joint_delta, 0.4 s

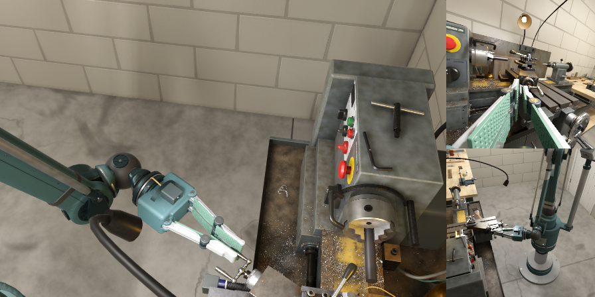R joints -5 14 159 -86 78 81, 558 -248 1059, 30 -95 -6, -94 -31 14, 8. Torso joints 63. Camera 323 -548 1867, 36 51 -78, 81 -58 0

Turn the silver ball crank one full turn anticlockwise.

R505514536512492446492
